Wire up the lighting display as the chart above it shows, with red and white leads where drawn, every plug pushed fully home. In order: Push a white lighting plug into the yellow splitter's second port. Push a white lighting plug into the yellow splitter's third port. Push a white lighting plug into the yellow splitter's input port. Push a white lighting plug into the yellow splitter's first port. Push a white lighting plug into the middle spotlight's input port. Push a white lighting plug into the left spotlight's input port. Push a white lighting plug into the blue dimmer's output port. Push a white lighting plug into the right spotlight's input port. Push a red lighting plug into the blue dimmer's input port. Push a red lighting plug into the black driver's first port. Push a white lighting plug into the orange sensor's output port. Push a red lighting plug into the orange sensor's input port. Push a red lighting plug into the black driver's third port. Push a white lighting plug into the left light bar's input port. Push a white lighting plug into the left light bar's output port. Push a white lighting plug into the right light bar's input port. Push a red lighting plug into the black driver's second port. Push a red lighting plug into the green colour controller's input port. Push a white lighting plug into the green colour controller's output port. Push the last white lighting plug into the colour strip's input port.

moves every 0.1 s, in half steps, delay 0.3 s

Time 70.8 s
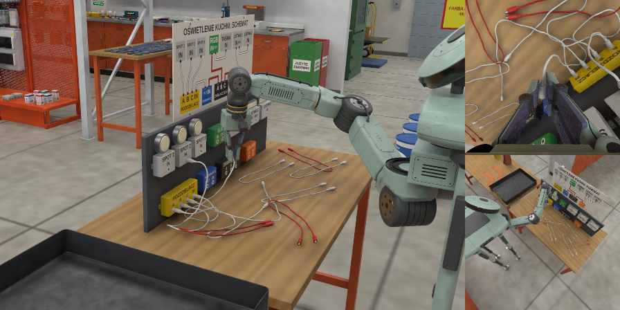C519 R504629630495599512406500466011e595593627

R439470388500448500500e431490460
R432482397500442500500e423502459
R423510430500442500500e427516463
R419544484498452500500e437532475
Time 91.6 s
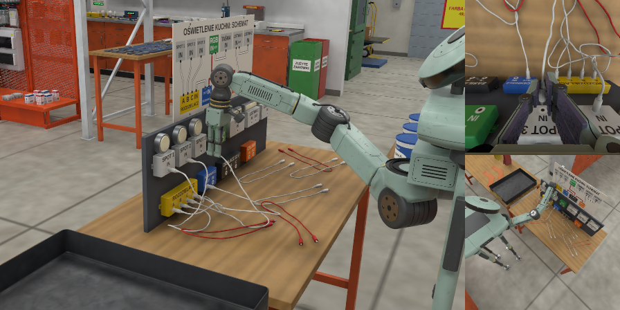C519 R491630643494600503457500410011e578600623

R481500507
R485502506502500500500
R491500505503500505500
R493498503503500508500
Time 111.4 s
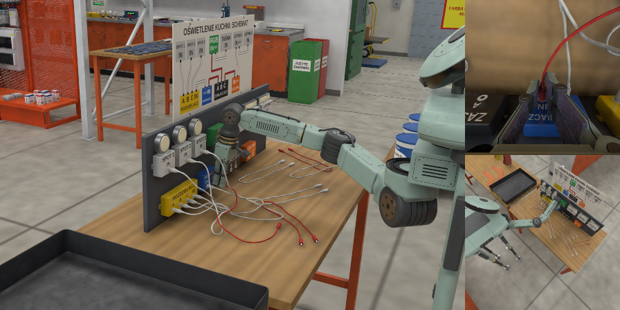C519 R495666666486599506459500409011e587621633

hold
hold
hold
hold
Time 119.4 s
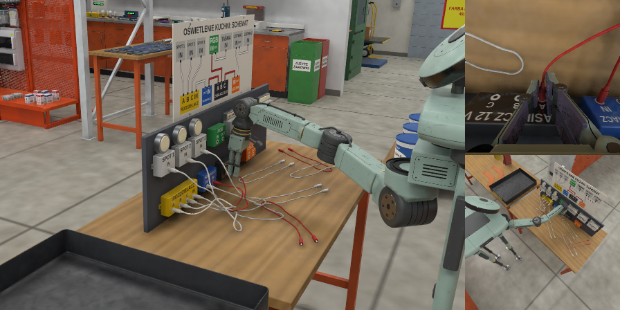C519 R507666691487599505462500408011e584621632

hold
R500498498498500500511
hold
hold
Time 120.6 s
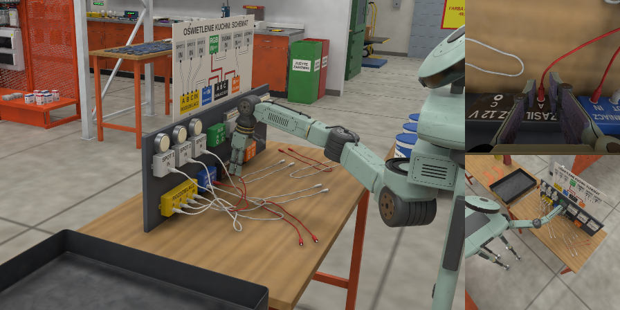C519 R510662689486599506461500408022e592619634

R577442430496568497500e584458494
R561452410496576497500e572460488
R534470392496574497500e544466488
R507488380496570497500e516470490
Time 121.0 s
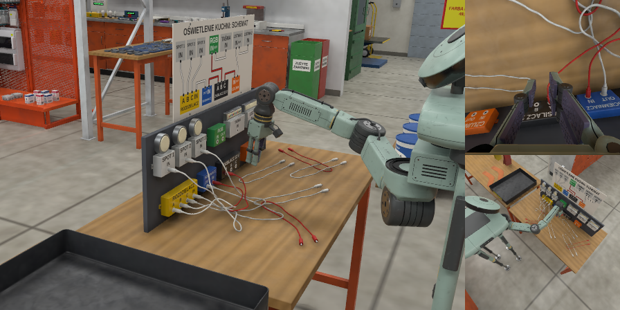C519 R527648680488599511434500425022e613612637

R490500375496566499500e495472491
R484502372496564499500e481470491
R480502374496564499500e471470492
R480504376496562499500e463470491
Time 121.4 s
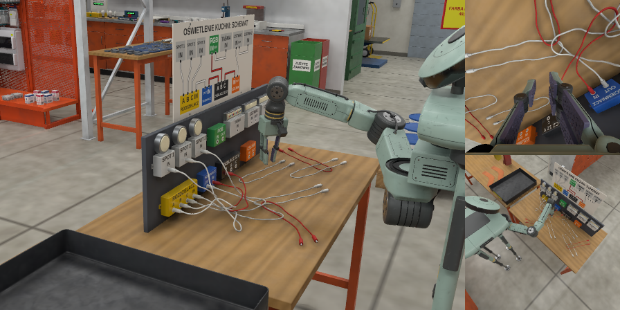C519 R535641658495599514405500469022e624605634

R480506374496562499500e458464486
R480504376496560499500e454462483
R481502382496558501500e452462481
R483504392496554501500
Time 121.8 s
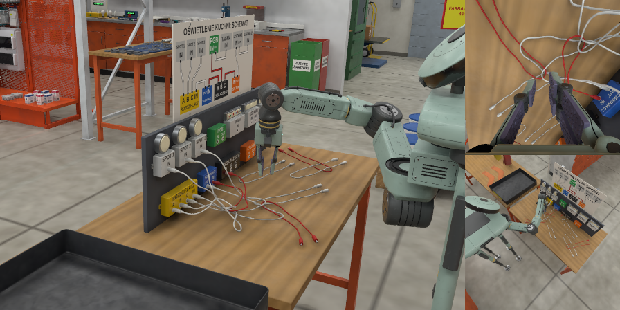C519 R532642631502599514401500516022e619598632

R487504419498542500500e459492492
R492502446498526500500e465514503
R494500473498514500500e481516505
R497500492498504500500
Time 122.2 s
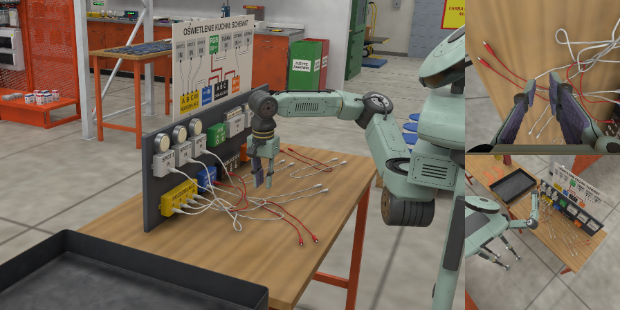C519 R528642606507599511417500556022e609590628

hold
hold
B500499500
B500497500
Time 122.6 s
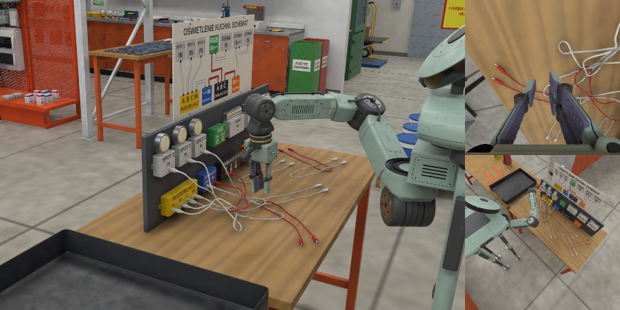C519 R527643598508599509425500566022e604592628

B500494500
B500491500
B500489500
B500486500
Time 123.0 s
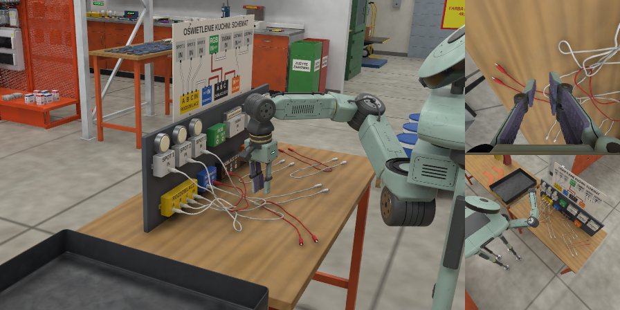C519 R527643599508599509424501566022e605592629

B500483500
B500479500
B500477500
B500475500
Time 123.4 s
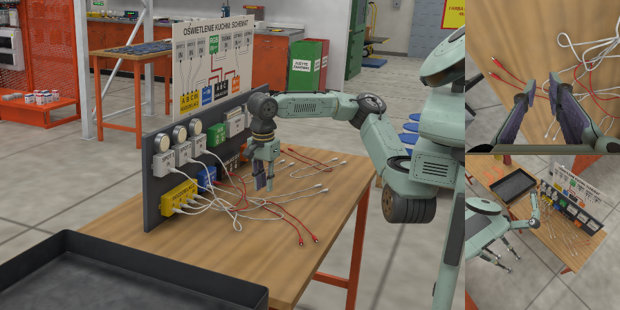C519 R529643604508599509424501566022e607592633

B500472501
B500470501
B500468500
B500465500
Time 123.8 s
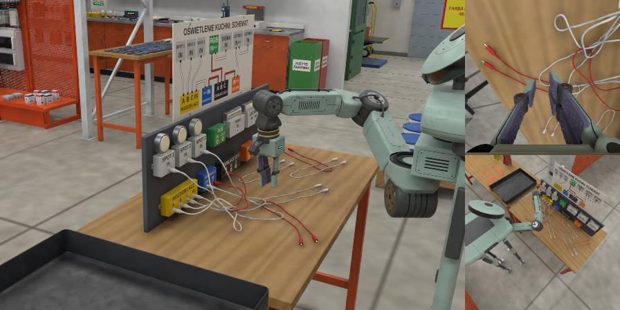C519 R534643613508599509424500565022e611592642

B500464500
B500462500
B500461500
B500460501
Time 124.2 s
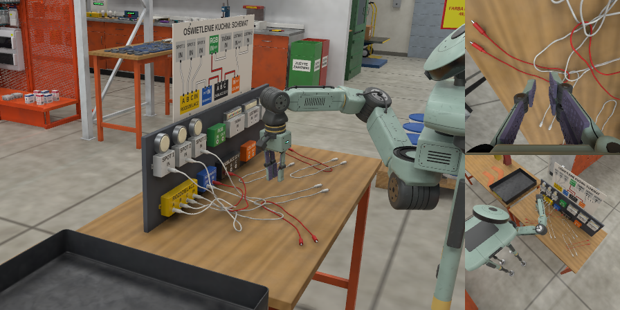C519 R540643626508599509424501565022e617592655

B500458501
B500456500
B500455500
B500455500
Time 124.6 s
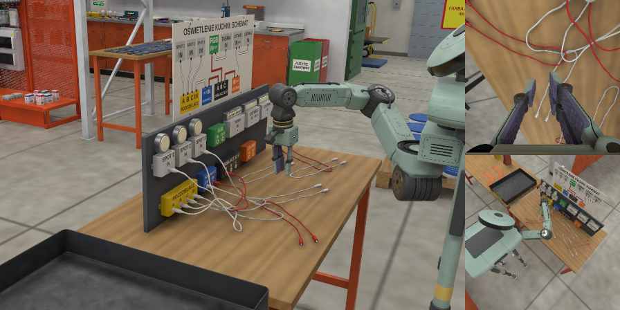C519 R547643641508599509424501565022e624592670

B500456501
B500455501
B500455500
B500454500
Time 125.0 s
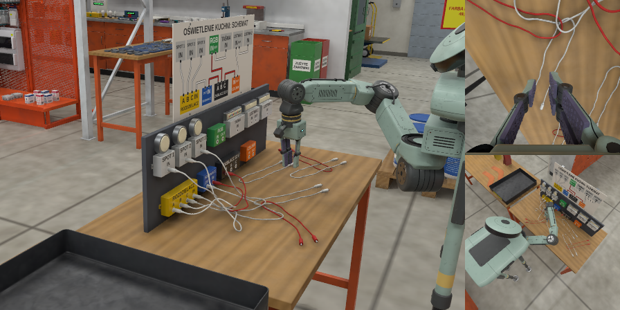C519 R556643659508599509424501565022e632592687

B500455500
B500456501
B500456501
B500457500
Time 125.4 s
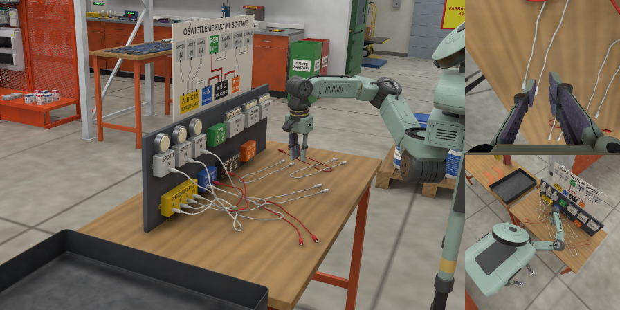C519 R564643677508599509424501565022e640592705

B500458500
B500460500
B500461501
B500462500
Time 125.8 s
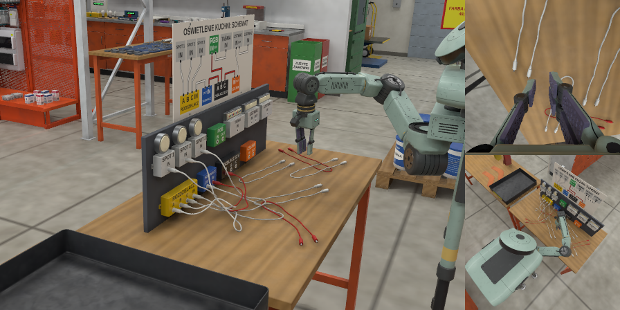C519 R572643694508599509424501565022e649592722

B500464500
B500466500
B500468501
B500471500
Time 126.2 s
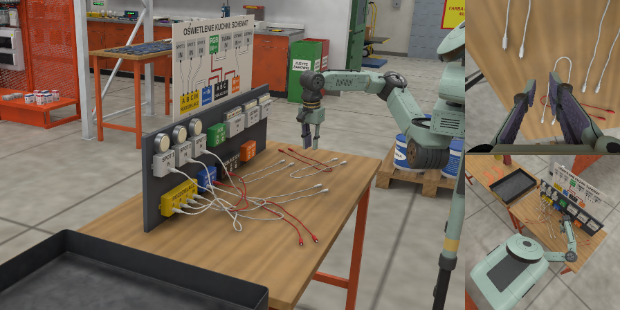C519 R579643709508599509424501565022e656592738

B500473500
B500475500
B500478500
B500481500
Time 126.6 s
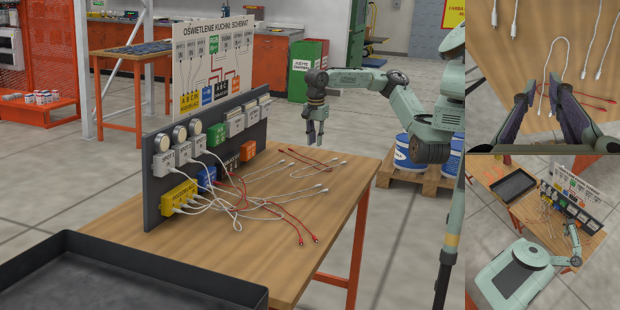C519 R585643721508599509424501565022e662592750

B500484500
B500487501
B500490500
B500492500
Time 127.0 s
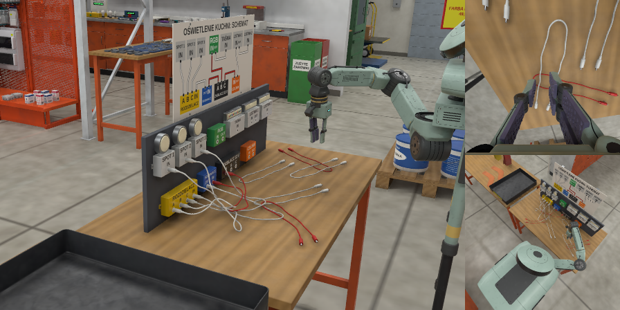C519 R589643730508599509424501565022e666592759

B500495500
hold
hold
hold
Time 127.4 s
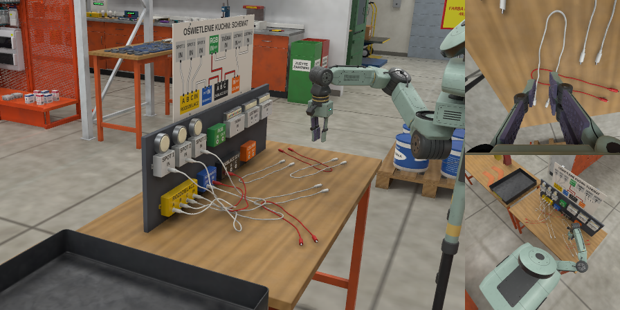C519 R591643733508599509424501565022e668592764

hold
R480514509
R459532520
R437550531
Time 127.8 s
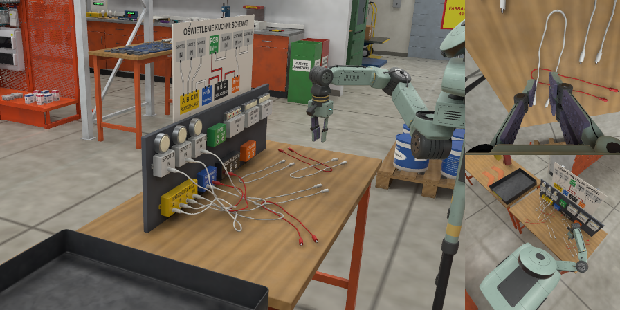C519 R591643733508599509424501565022e668592764

R424560539
R419562541e440534497
R422560539502500502500e440532493
R441546530e456526494
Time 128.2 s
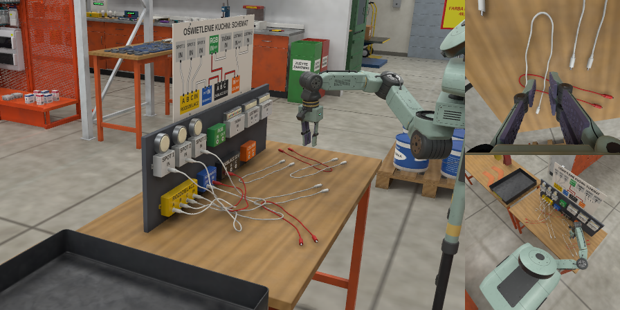C519 R580650738509599508424501565022e661596764

R461532521
R480514511
R493504503
hold
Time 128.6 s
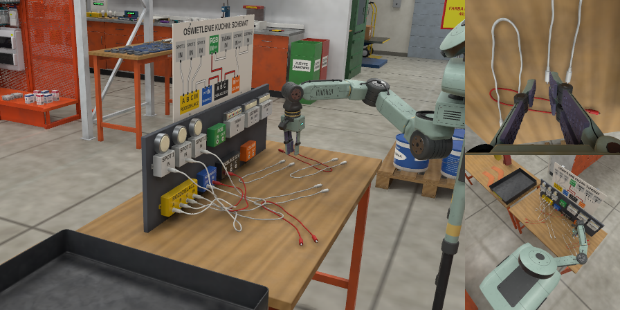C519 R566662746509599509424501565022e649603763

hold
R498524498500502500500
R496548497502504500500
R496556497502504502500
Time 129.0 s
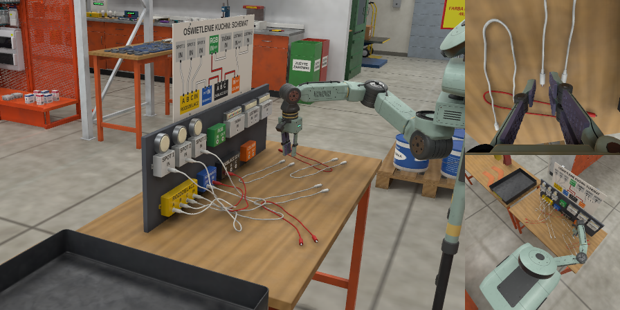C519 R564663747508599509424500565022e647605763

R498546498
R500528500
R500516500500500500478
R500506500e498494498
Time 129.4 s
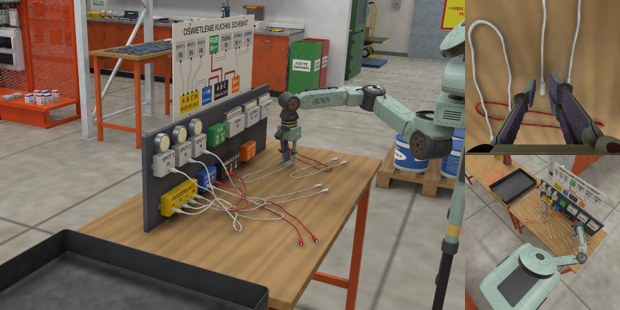C519 R563673746508599510426499567022e646609764

Re500494498
hold
hold
hold
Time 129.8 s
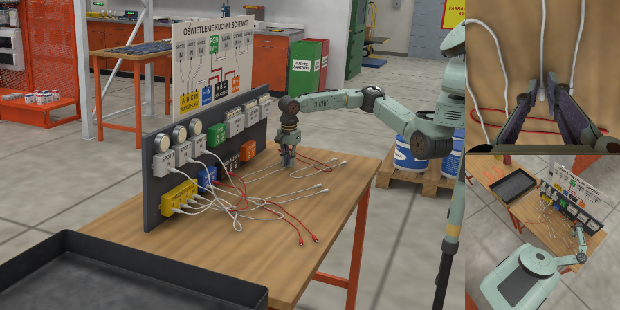C519 R563675746507599510426499567012e646610764

R500496500
R500472500
R498444500500496500500
R492432497500472500500
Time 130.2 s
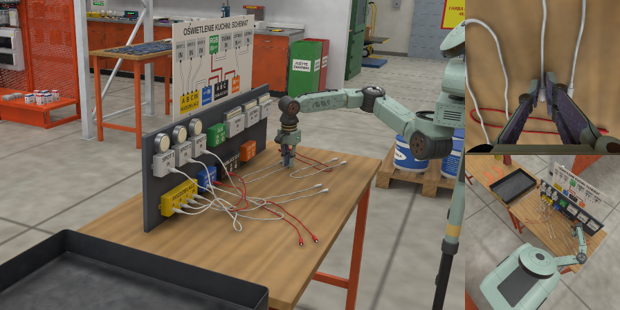C519 R563675746507599510426499567011e646610764

R482438495500446498500e492474489
R475458494500428498500e487486490
R471474494500418500500e487498494
R471488494500414500500e488506496
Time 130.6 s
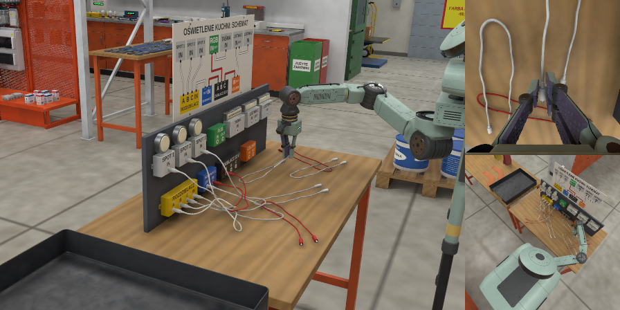C519 R562664746506599510417499555011e646607763

R471490494500412500500e490510499
R471498494502414500500e490516501
R471502494502414500500e492518501
R471508494500412500500e490520501
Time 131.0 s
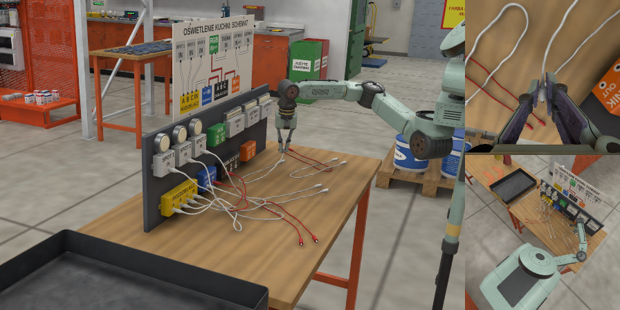C519 R556659744499599512400500496011e643605762

R468512495500414500500e488522500
R462520499500418500500e482524497
R457526504500428500500
R458526512500454500500
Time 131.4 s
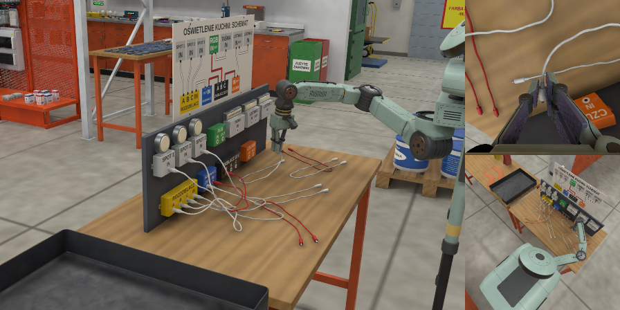C519 R550659743492599510423500437011e641609762

R462524515502480502500
R478514509
R493504503
hold
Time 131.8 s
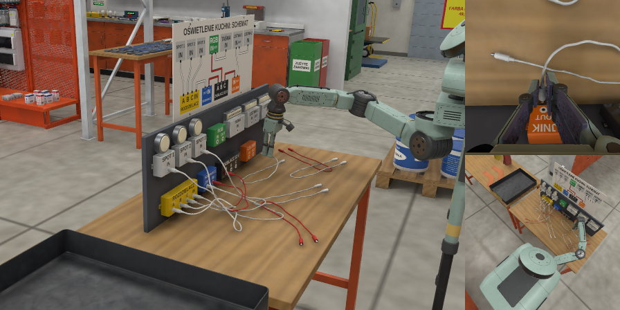C519 R541664744489599505456500410011e636615760

hold
R491500505498500498500
R482498510
R483500508500500500500
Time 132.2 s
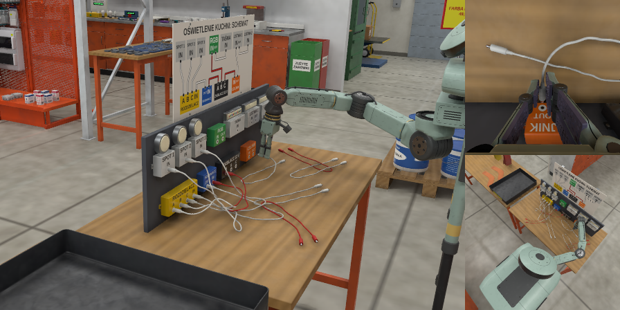C519 R539666745488599506457500410011e634616759

R485500508501500504500
R485500506503500507500
R485500508503500507500
R482500510503500507500
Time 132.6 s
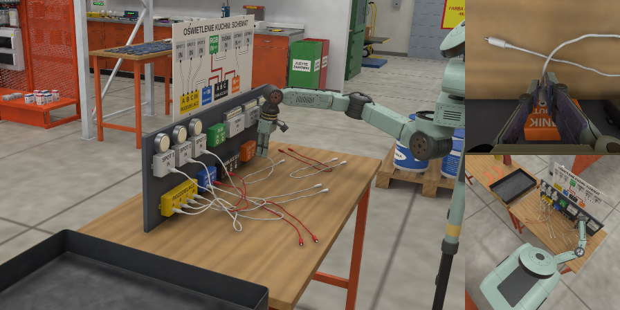C519 R536666747489599505458500409011e631616758

R482498510
hold
hold
R495500503
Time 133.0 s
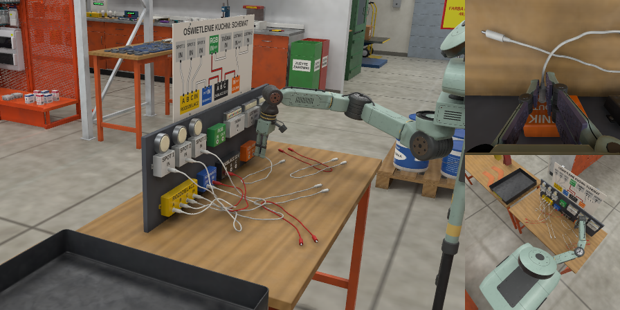C519 R534666748487599506458500409011e631617757

R502500500e509490505
hold
R502498500
hold
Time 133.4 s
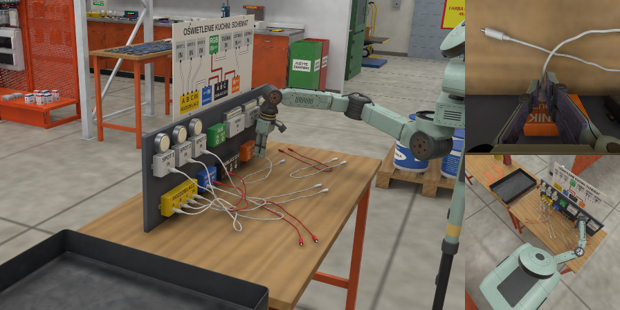C519 R534666748486599506458500409011e630617757

hold
R502498500500500500511
hold
hold
hold
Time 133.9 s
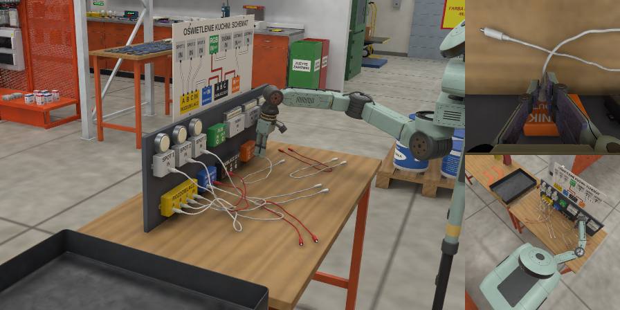C519 R534666748485599507458500409011e631616758

hold
hold
R507490497
R522472489
R538458501500506500500
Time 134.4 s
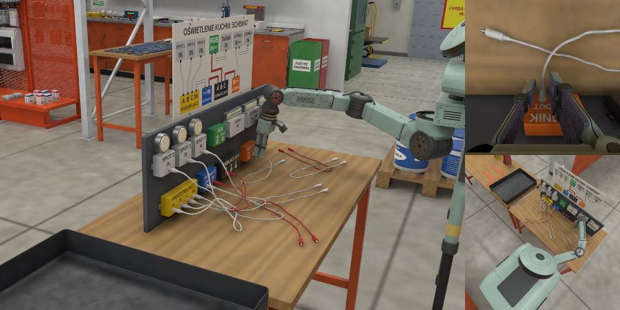C519 R534666748485599507458500409022e632616758

R548458531498514498500
R553470564498524498500e547480521
R556482591498532498500e551486524
R554498603496534497500e545500523
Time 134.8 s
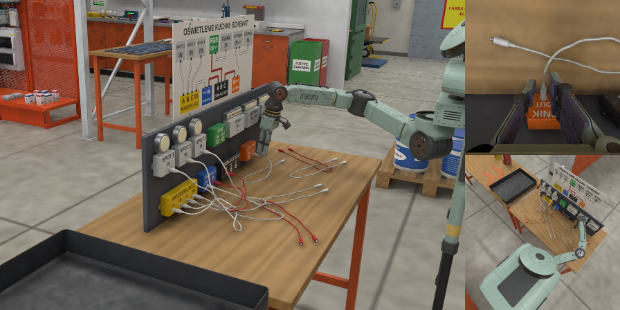C519 R538660747485599507456500410022e635613760

R553512611497536495500e540508520
R550522604499536496500e536508515
R547528598498534498500e532510515
R541526583498528498500
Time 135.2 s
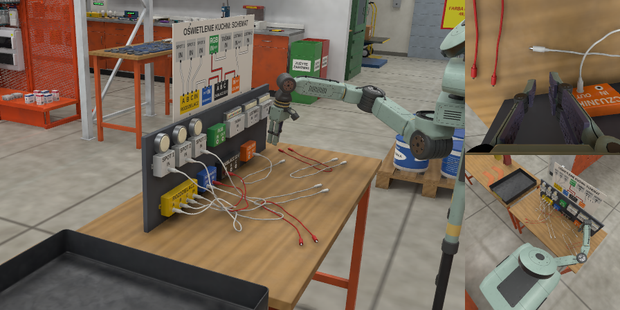C519 R549656762487599509441499419022e646611765

R528520557500518498500
R516514533502512498500
R506506513
hold
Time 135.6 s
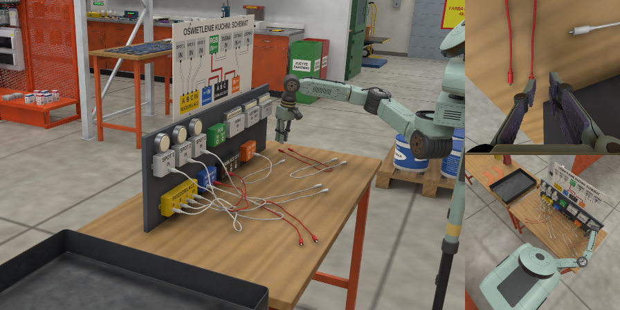C519 R560661786492599509421499439022e653614768

hold
R500524500
R500548500500502502500
R500554500e509520505
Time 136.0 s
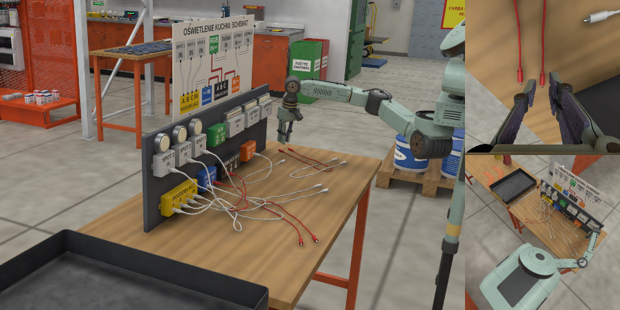C519 R562663790494599510418500443022e654615769

R500546500e501516504
R498528500
R500516500500500500478
hold
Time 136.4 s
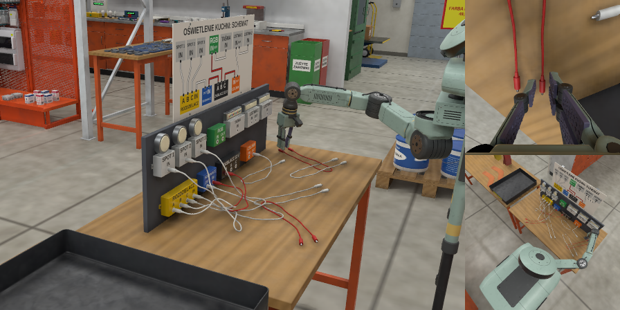C519 R562671790493599510417500444022e655618770

R500502500
hold
hold
hold
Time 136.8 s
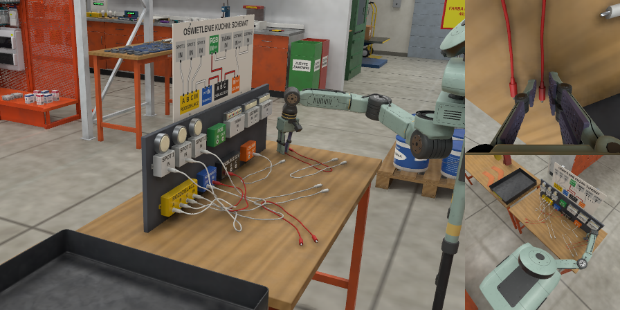C519 R562675790493599510417500444018e655620770

R500496500
R500470498
R499442494
R488428470500492500500
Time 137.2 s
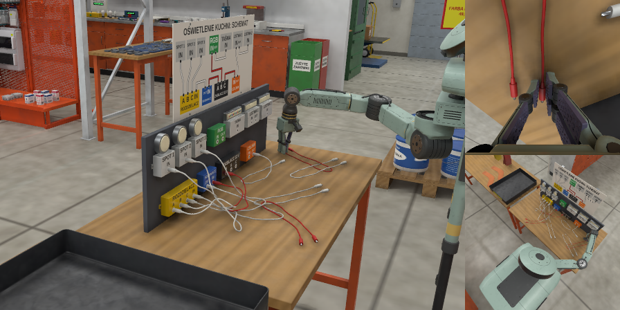C519 R562675790493599510417500444011e655620770

R476430440500484500500e480462487
R466444410500476500500e474464484
R461460389500470500500e466476483
R458478383500468500500e460488482
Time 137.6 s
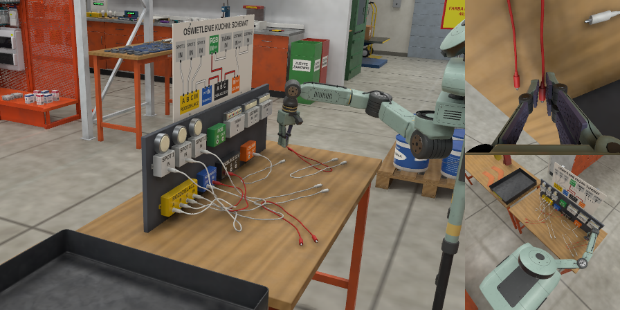C519 R561665788492599509418499442011e655616769

R453492378500466500500e453494479
R455508380500468500500e449502478
R456522385498468500500e447506476
R452532396498470500500
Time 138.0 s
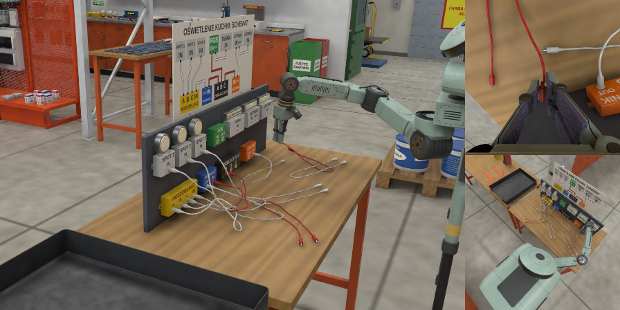C519 R553656765490599508432500427011e648610765

R449536416500476500500
R452534455500484500500
R458526494
R477514509
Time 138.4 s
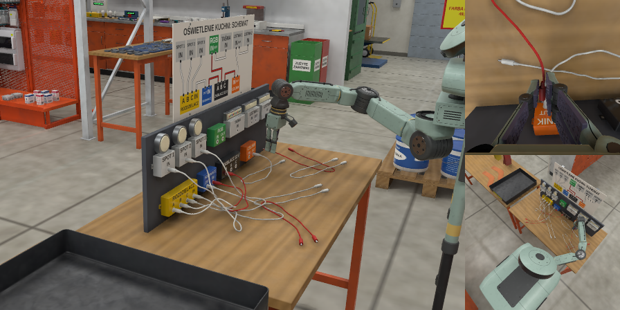C519 R543660740489599506452500413011e636612760

hold
R500500502
hold
R500500500
